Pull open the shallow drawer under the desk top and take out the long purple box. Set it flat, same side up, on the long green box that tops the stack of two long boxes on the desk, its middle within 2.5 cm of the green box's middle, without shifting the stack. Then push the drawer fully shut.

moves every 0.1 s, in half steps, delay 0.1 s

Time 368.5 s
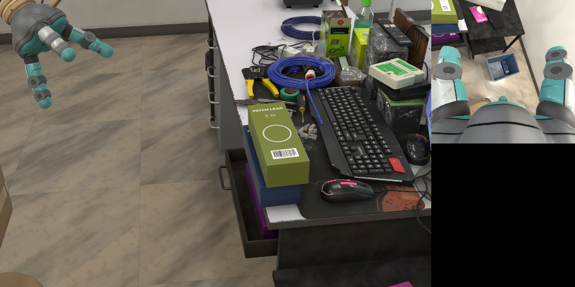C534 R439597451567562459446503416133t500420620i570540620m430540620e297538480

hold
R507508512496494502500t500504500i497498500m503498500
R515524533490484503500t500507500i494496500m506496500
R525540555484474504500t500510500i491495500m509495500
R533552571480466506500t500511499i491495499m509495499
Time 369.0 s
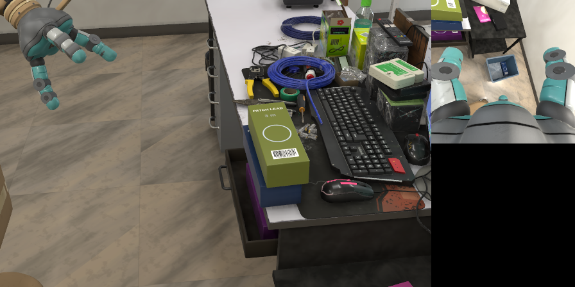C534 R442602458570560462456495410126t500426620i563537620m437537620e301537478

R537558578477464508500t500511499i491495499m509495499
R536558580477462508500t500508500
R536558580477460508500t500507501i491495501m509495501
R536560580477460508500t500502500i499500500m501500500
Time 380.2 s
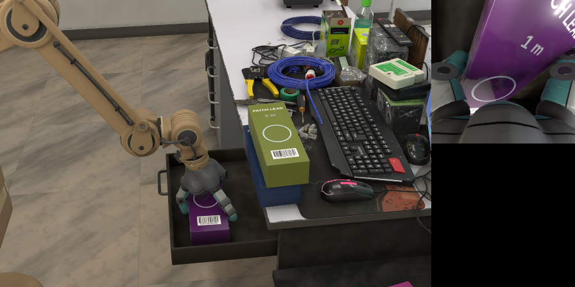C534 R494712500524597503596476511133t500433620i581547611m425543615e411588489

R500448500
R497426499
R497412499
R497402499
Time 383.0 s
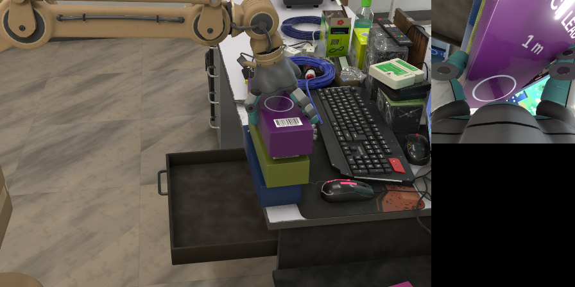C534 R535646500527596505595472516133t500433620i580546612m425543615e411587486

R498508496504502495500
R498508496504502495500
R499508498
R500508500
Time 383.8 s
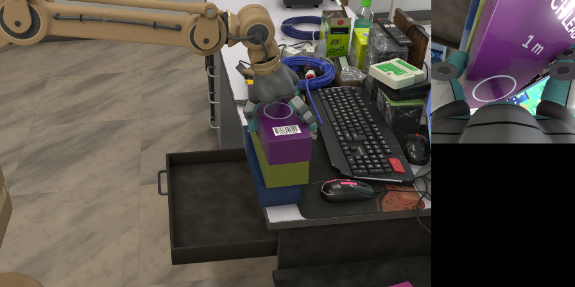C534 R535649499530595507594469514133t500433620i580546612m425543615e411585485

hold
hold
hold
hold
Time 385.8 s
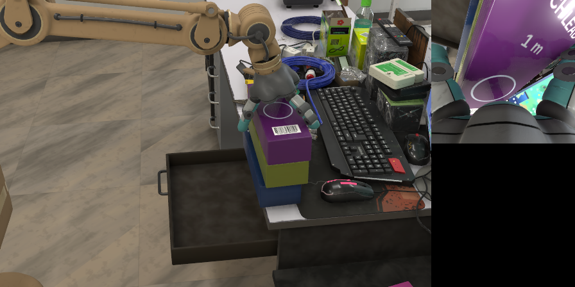C534 R535649499530595506594469514133t500407612i583548609m418547609e411585485

R497474499
R491450500
R469444505t500499499i501501499m499500499
R444450514501500502500
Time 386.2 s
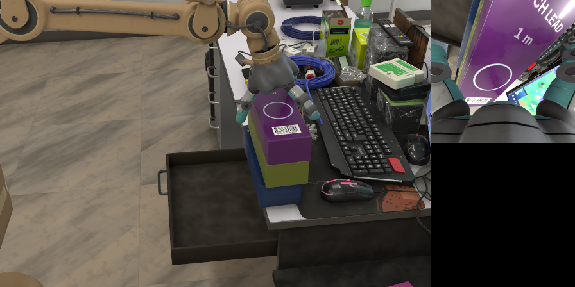C534 R532641500530595506594469514133t500407611i583548609m418548609e407579485

R421470522500500504500m499501499
R408492527498500505500
R400500529498500505500
R397502528499502507500
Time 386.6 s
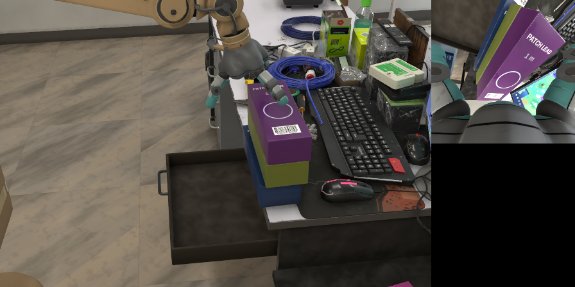C534 R512637505528596506595472514133t500406610i584548608m417548608e393560487

R400502529498502508500
R401504528498500508500
R400512529500500509500
R401522528500500509500
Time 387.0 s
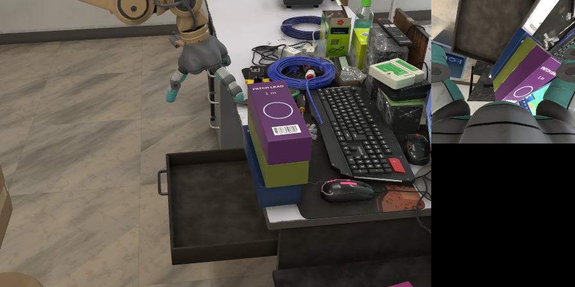C534 R490639511523597505596477513133t500406610i584548608m416548608e379549488

R408536527498500510500
R414550526498500510500
R422562524498502510500
R431572519498502510500
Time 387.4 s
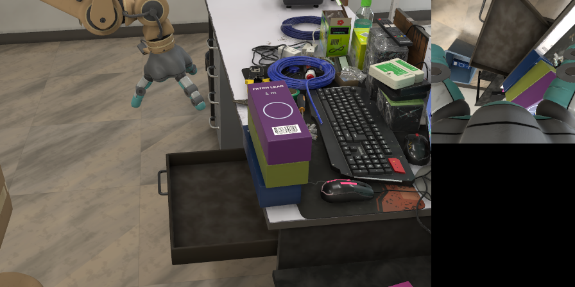C534 R471649517517598504598482513133t500406610i584548608m416548608e373545490

R441582518498500510500
R450588513497500511500
R456594512498500510500
R459594513498502510500
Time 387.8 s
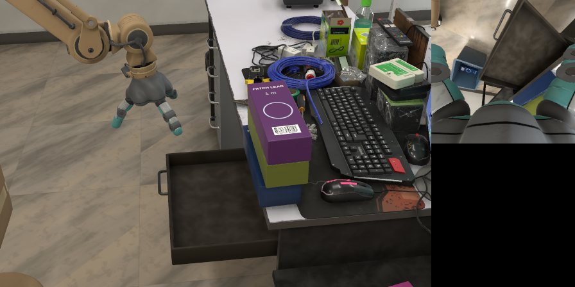C534 R459669520511599502599489513133t500406610i584548608m416548608e379550494

R458594511498502510500
R458592511498500510500
R461592512498500510500
R464592510498500510500
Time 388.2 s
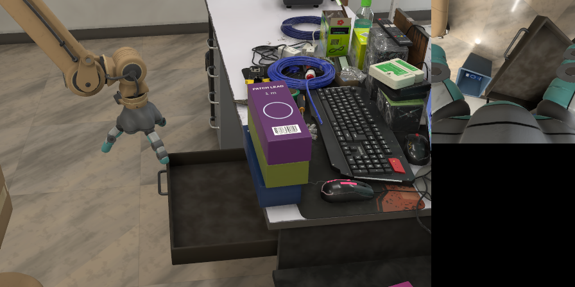C534 R450690523505600501599495512133t500406610i584548608m416548608e389560500

R475588509499500507500
R483584507498500505500
R493580504498502505500
R498574501
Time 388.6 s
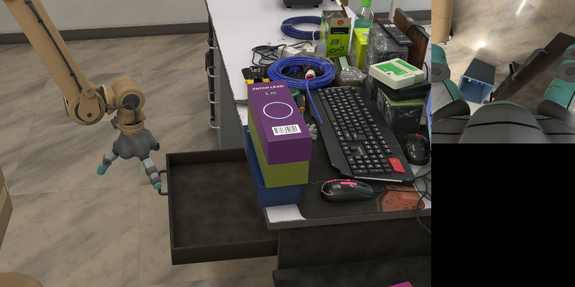C534 R446709524501600500599499512133t500406610i584548608m416548608e400574506

R500556500500500504500
R503538501
R503518501
hold
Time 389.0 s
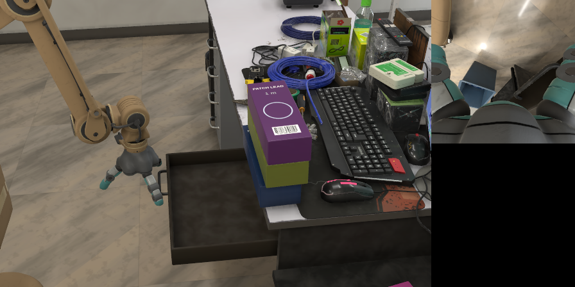C534 R446719524499600500599501512133t500406610i584548608m416548608e404583507

hold
R500500500
hold
hold
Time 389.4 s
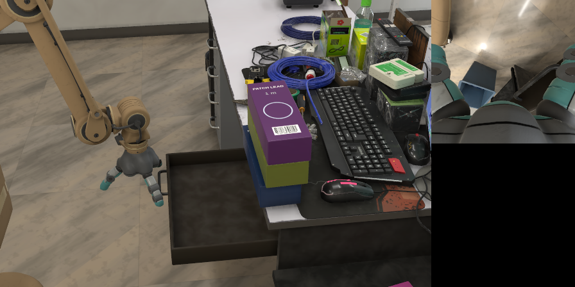C534 R446719524499600500599501512133t500406610i584548608m416548608e404583507

R519500501500500496500
R540504503500500491500
R560508506502500483500
R575510510505500475500
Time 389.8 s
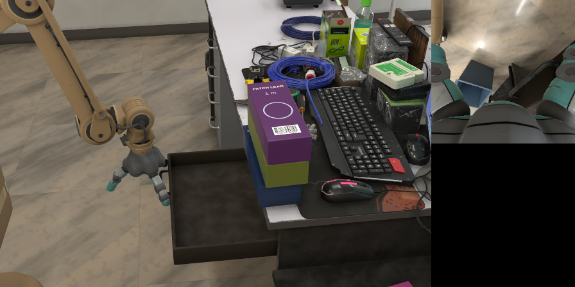C534 R454720525506600501599494512133t500406610i583548608m417548608e405585507

R581512511505500470500i498499500m499500499
R580512509504500469500i498499501
R580510509503500467500i497498501
R580510509503500467500i501500499m498501498
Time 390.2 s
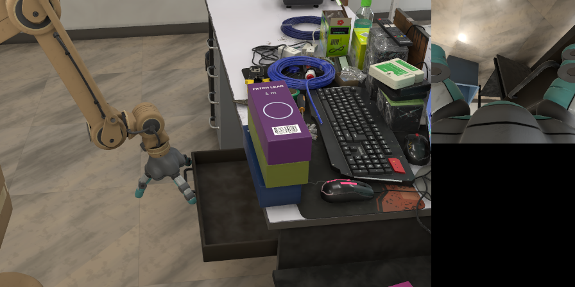C534 R472722527528596503595471511133t500406610i581547609m417548608e408591507

R578510510505500468500i503502498m496502497
R580510509505498468500
R582510508503500467500i504502497m497502497
R582510508503500467500i504502497m500500499
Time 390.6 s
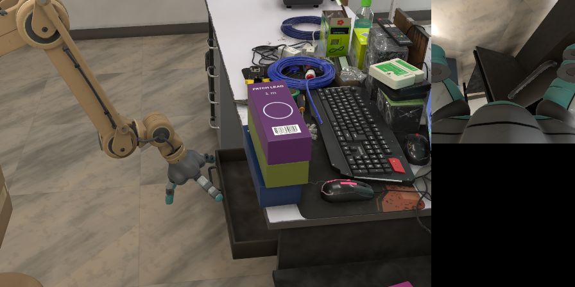C534 R490725529551586506585449510133t500406610i584548608m414550606e411599507

R577508509504500469500i502501498m502499501
R573508509504500473500m502499502
R559506509502500478500i499499501m502499502
R541504505501500486500i498499501
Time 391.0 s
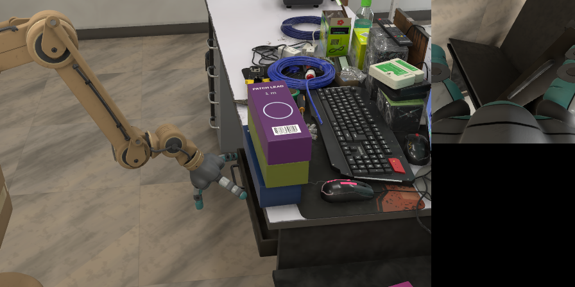C534 R506727531567574507573432508133t500406610i585549606m416549607e413610507

R527500504i497498502m503498502
R517500502i496498503
R514500501i497498502m503498502
R512500501500500500500i499499501
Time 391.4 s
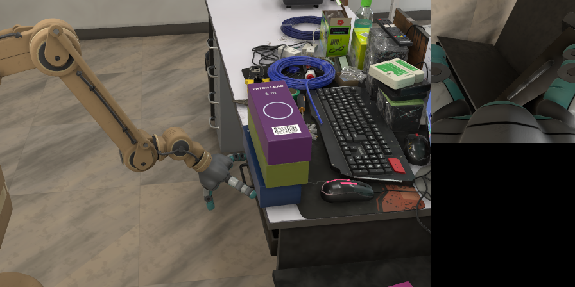C534 R510727532570571508571430508133t500406610i582548609m418547609e414612507

R512500501i501500500m499500500
Ri502501498m498501498
hold
hold
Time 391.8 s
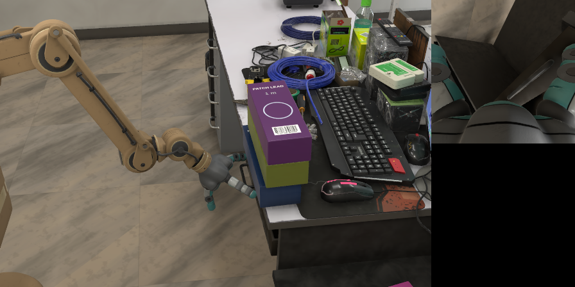C534 R510727532571570508570429508133t500406610i582548609m418547609e414613507

hold
hold
hold
hold
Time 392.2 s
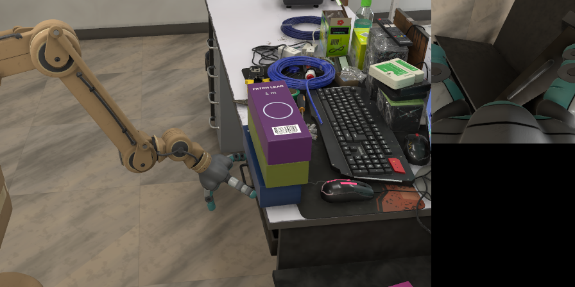C534 R510727532571570508570429508133t500406610i582548609m418547609e414613507

hold
R486492499
R460482494
R439466492501500502500i502501499
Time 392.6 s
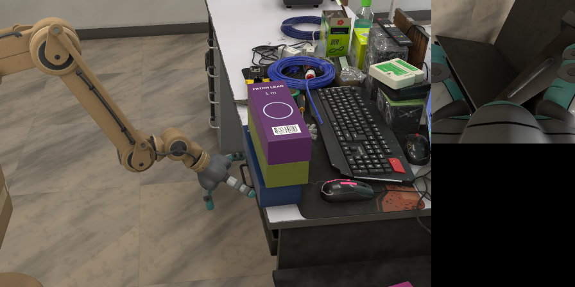C534 R507725531570571508570429508133t500406610i582548609m418547609e413609507

R433448493501500497500m498501499
R454446495500500496500
R480468497
hold
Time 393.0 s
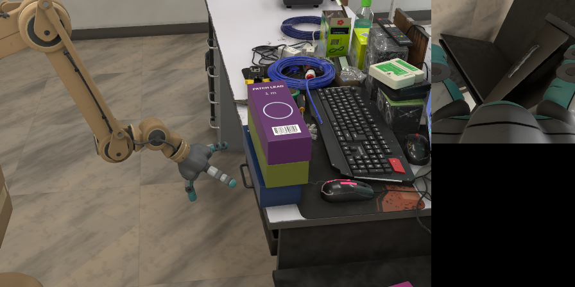C534 R497716530572569508569428508133t500406610i585549607m416549608e410598508

hold
hold
hold
R490472498500500496500
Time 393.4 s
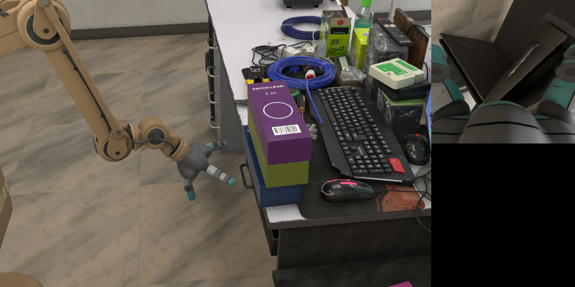C534 R497716530572569508569428508133t500406610i584549607m416549608e410598508

R480444497502500490500
R471428497502500487500
R471424497502500487500
R476436497502500490500
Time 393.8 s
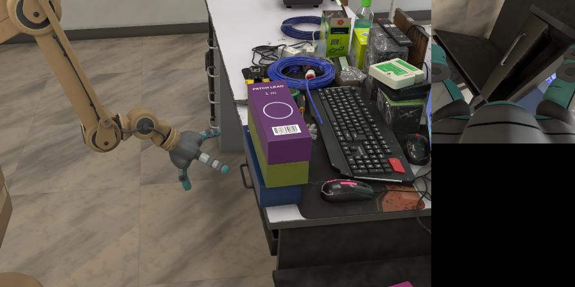C534 R492701530577563509563422507133t500406610i584549608m416549608e406586507

R483456498501500493500
R493478499500500496500
hold
hold
